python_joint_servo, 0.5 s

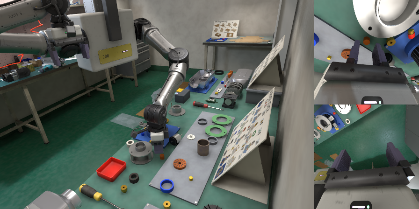R joints 133 75 -104 135 118 -101 62, 313 -321 488, 0 0 -100, 0 -100 0, 94. L joints 71 -7 -111 63 80 -66 -59, 487 -115 57, 0 0 -100, -71 70 0, 35. Torso joints 451. Base. Camera 1029 -589 637, -66 60 -45, 70 71 -8
right.servo_j([2.320, 1.302, -1.815, 2.358, 2.052, -1.769, 1.080])
right.gripper.move(0.094)
left.servo_j([1.236, -0.118, -1.933, 1.105, 1.393, -1.148, -1.022])
left.gripper.move(0.035)
torso.move(0.451)
base.move(0.000, 0.000, 0.000)

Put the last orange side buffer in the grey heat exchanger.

right.servo_j([2.323, 1.302, -1.814, 2.356, 2.055, -1.772, 1.080])
left.servo_j([1.165, -0.155, -1.974, 0.985, 1.395, -1.085, -1.085])
torso.move(0.450)
